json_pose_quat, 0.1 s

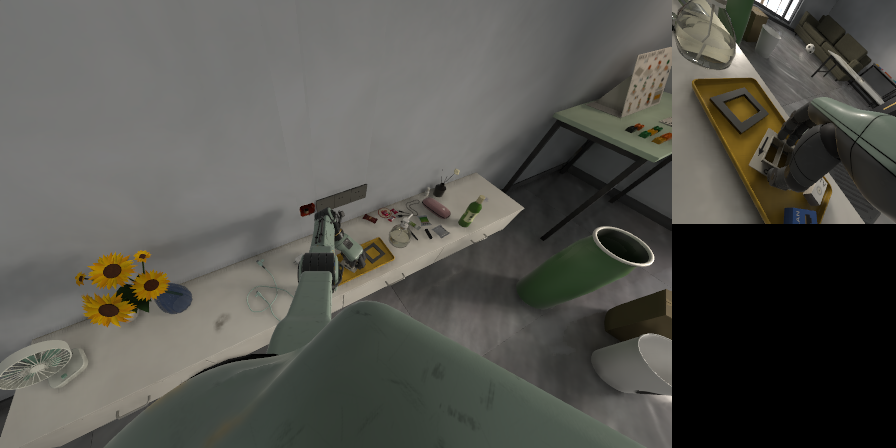R 266 -537 37, -2 0 -100, -100 9 2, 51, tips 19 20 149, 31 90 150, 8 90 149, -13 48 75. Base. Head -59 52. Camera 68 -65 940, 32 -53 -78, -86 -51 0
{"arm": {"position": [0.266, -0.537, 0.037], "rotation": [0.009, 0.674, -0.739, -0.006], "gripper": 0.051, "thumb": [0.019, 0.020, 0.149], "index": [0.031, 0.090, 0.150], "middle": [0.008, 0.090, 0.149], "ring": [-0.013, 0.048, 0.075]}, "base": [0.000, 0.000, 0.000], "head": [-1.033, 0.901]}

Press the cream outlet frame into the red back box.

{"arm": {"position": [0.265, -0.536, 0.034], "rotation": [0.007, 0.674, -0.739, -0.007], "gripper": 0.036, "thumb": [0.020, 0.028, 0.148], "index": [0.030, 0.086, 0.149], "middle": [0.008, 0.088, 0.149], "ring": [-0.013, 0.048, 0.072]}, "head": [-1.030, 0.901]}
